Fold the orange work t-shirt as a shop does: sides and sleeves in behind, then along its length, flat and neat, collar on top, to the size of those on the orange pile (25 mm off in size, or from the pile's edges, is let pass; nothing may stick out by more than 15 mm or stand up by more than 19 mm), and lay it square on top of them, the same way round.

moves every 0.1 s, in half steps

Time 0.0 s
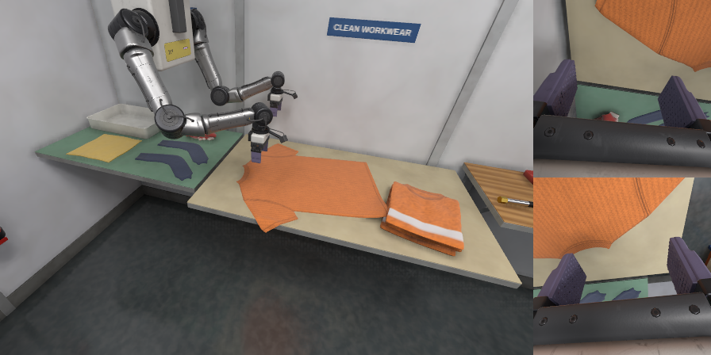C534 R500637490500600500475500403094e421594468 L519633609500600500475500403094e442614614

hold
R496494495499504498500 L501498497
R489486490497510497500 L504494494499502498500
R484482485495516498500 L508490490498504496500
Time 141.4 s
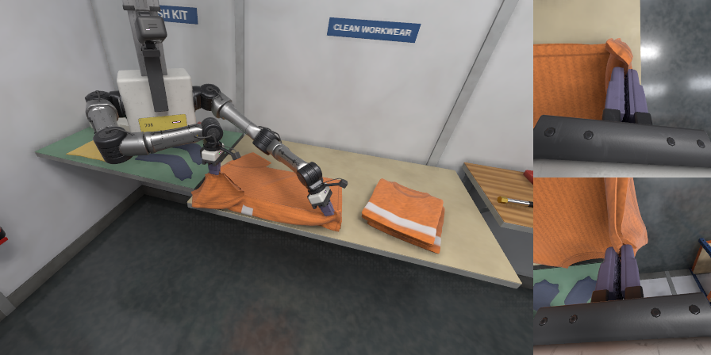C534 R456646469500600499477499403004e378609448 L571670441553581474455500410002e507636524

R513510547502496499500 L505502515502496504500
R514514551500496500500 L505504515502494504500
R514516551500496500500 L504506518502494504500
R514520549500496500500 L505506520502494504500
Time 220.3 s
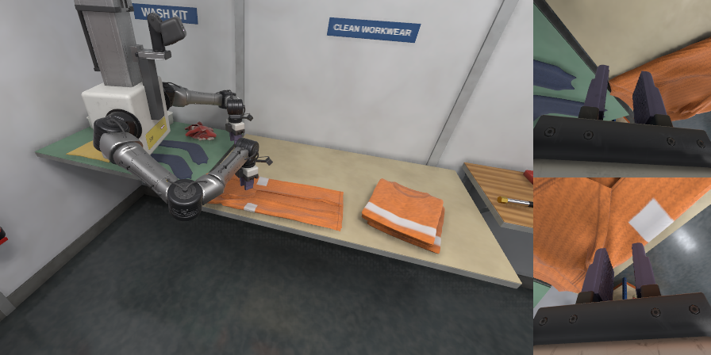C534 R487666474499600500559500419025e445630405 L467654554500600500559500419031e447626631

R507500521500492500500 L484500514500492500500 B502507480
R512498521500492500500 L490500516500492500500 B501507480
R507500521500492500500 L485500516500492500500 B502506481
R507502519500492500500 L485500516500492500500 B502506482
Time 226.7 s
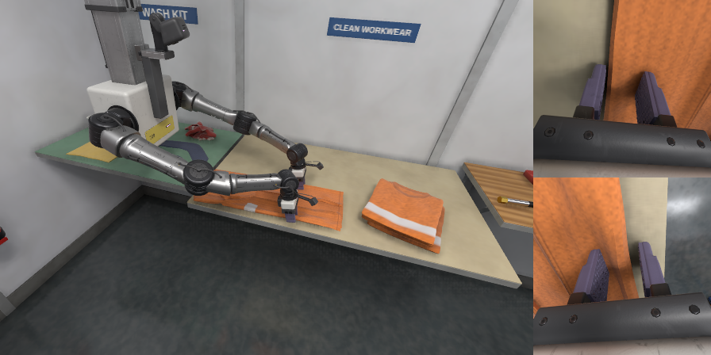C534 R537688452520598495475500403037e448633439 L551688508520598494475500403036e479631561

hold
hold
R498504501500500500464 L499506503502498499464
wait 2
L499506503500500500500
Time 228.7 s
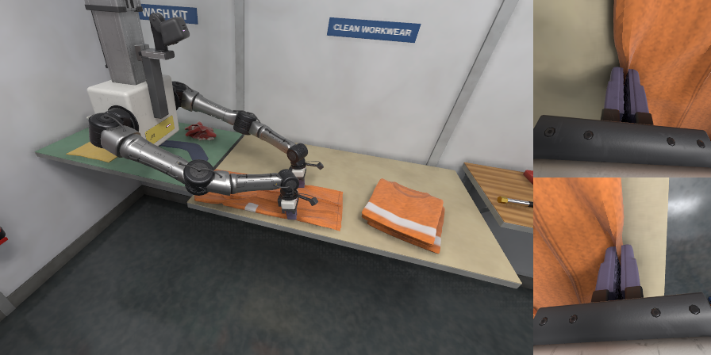C534 R537688452520598495475500403004e448633439 L552688508520598494475499403004e479631561

R485476500 L487480506
R483464501 L485466507
R484458503 L485456505
R484452503 L483452506503500501500
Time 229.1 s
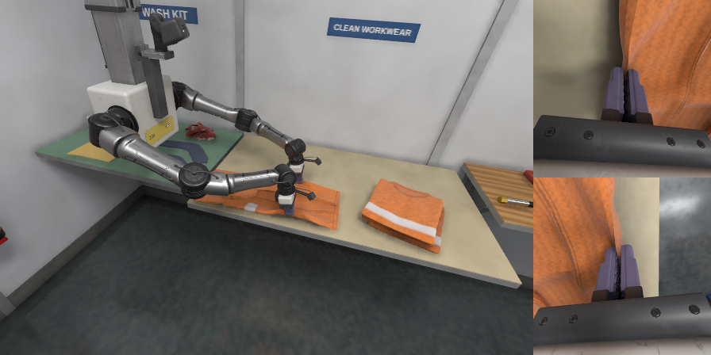C534 R533681452520598494475500403004e446632433 L548681509521598494475500403004e480629568

R478450506 L477450508
R468452506501500502500 L467452511502500504500
R458456508502500504500 L458456515
R450456510503500505500 L452456515501500506500
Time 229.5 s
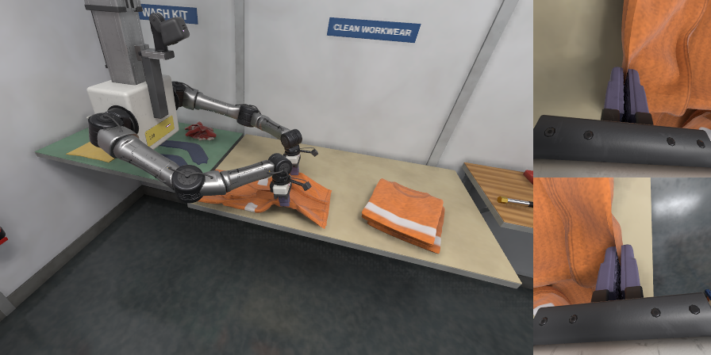C534 R527670454519598495475500403004e442630424 L542670511519598496475501403004e482627577

R446458512501500506500e482488460 L448456515501500506500e503484545
R440466512502500508500 L441464516502502508500e502486543
R432474516502500510500 L433474517504502509500
R427482518503500512500 L428482520503500512500
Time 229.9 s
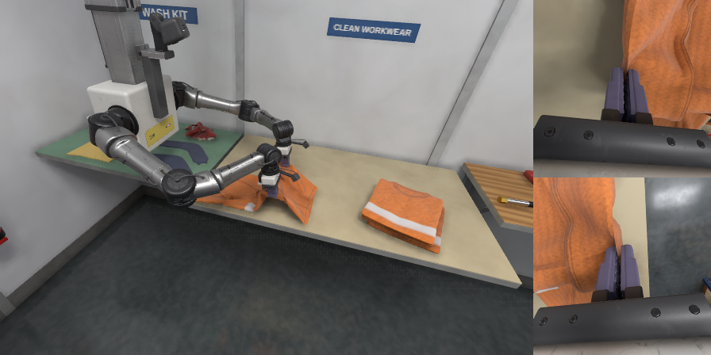C534 R514662457515599496475500403004e438628416 L529662515514599497474500403004e482624587

R427492518503500512500 L428490520503500512500
R431508516502500510500 L429508517502500510500
R432524516502500508500 L432524516503500507500
R432534516502500508500 L433534517503500507500
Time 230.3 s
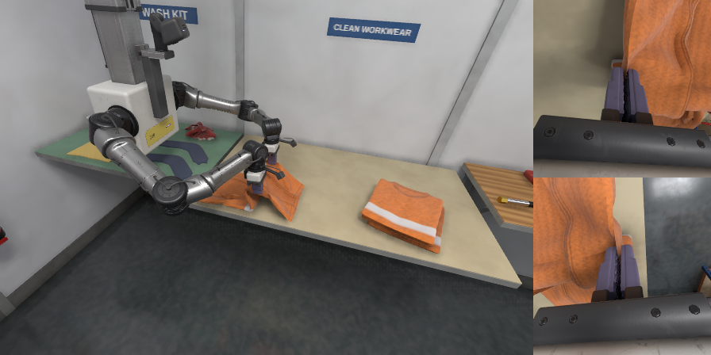C534 R498663460508600498475500403004e432632410 L513663519508600498475501403004e480628595

R437536516502500508500 L437536516502500508500
R445540514503500505500 L445538514501500506500e489520525
R453544513503500505500 L452542511503500505500
R457544511 L457542511
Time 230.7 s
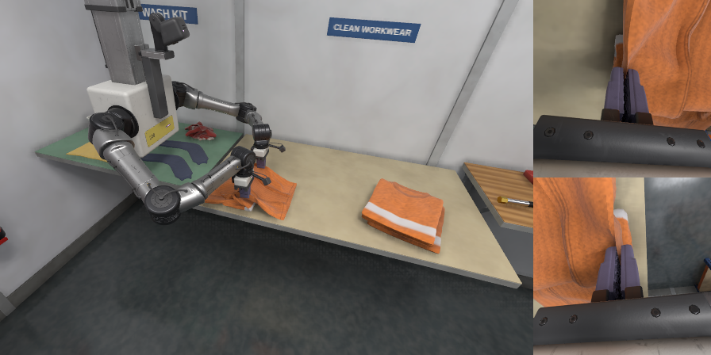C534 R487670463505600499475500403004e427639407 L502670522504600499475500403004e477633600

R460540509500500504500e480518489 L458540510500500504500
R462536509 L463536510500500504500
R467532509502500504500 L467534511502500504500
R471530509502500504500 L472530506
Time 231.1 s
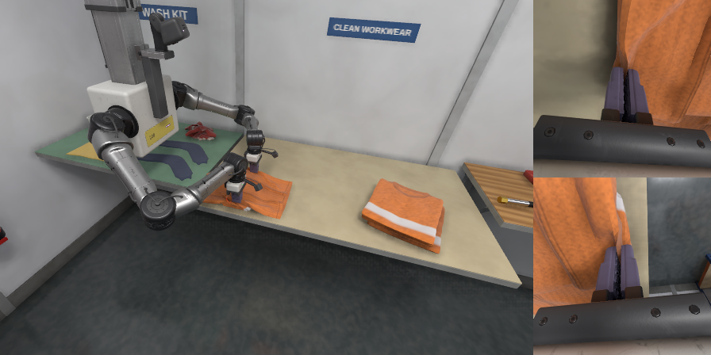C534 R478679465502600499475500403004e422643405 L493679524501600500475500403004e475638604

R476526505 L474526505502500504500
R484516503 L485514505
hold
hold
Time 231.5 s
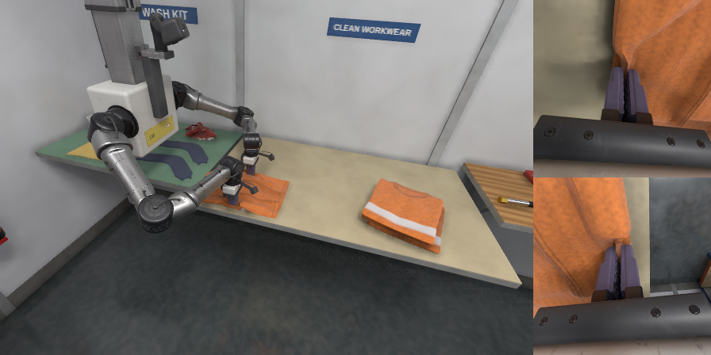C534 R474683466501600500475500403004e420645405 L489683525500600500475500403004e473640605

hold
hold
hold
L498502501
hold
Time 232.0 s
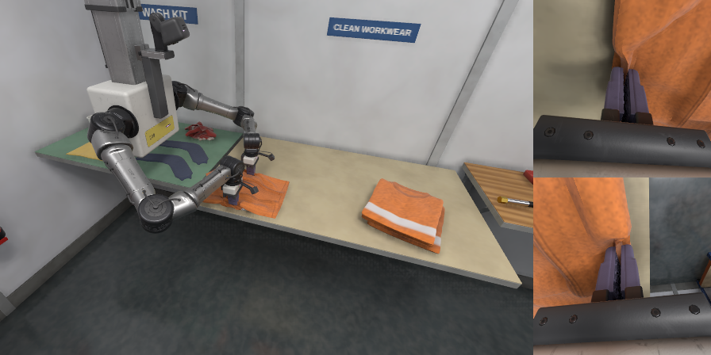C534 R474683466501600500475500403004e420645405 L489683525500600501475500403004e473640605

hold
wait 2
R500500500501500502533 L498500501500500500532
hold
R500500500500500500500
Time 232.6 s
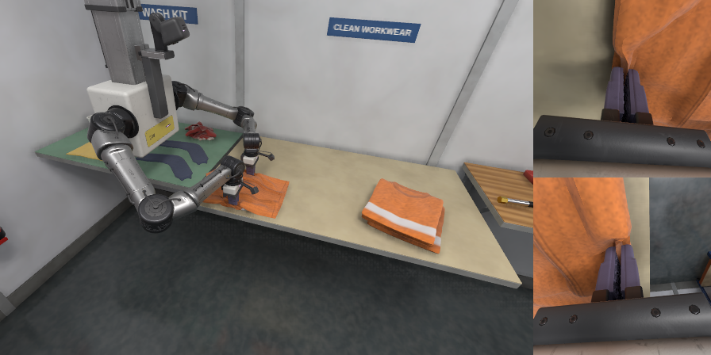C534 R474683466500600500475500403006e421645405 L489683525500600500475500403009e473640605

L500500500
hold
hold
hold
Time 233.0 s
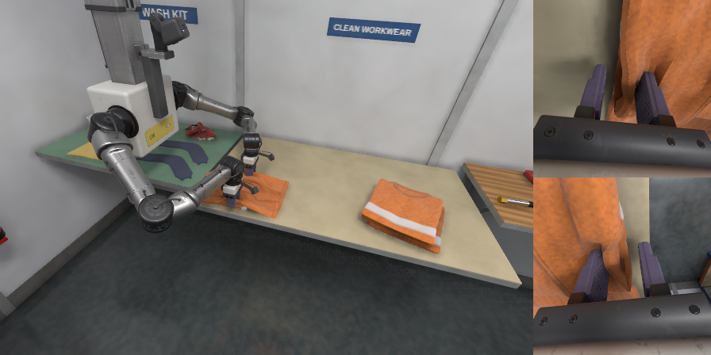C534 R474683466500600500475500403037e421645405 L489683525500600501475500403036e473640605

hold
hold
R500498500 L500498500
R500494500 L500494500
R502482499500498500500 L500482500500504500500
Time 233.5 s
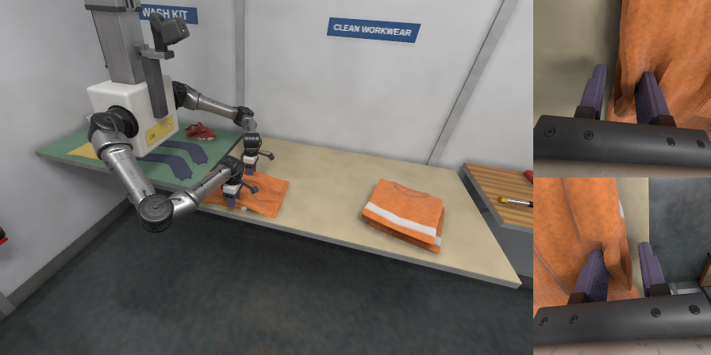C534 R474682466500600500475500403037e421645405 L489682525500600501475500403036e474640605

R504468498500494500500 L502468499500506500500
R506454499500494500500 L505454497499506498500
R506446499501492502500 L508448498499508498500
R513458499501486502500 L514460496500512500500
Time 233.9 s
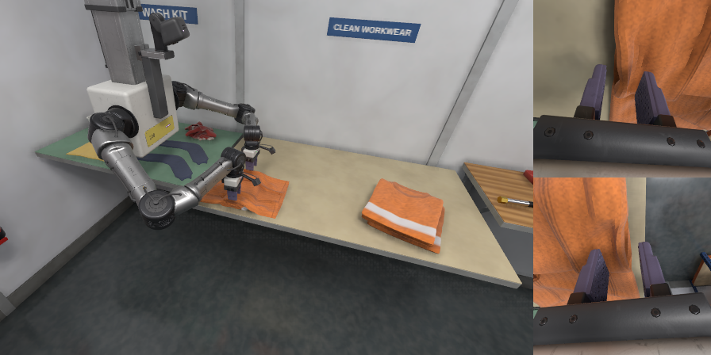C534 R475672466500600500481500402037e423641404 L490672525501600500469500405036e475636605

R519478498500480500500 L519476493500518500500
R524490495500476500500 L523490492501524502500
R527496496500474500500 L526494490500528500500
R529496496500472500500 L530494488500528500500
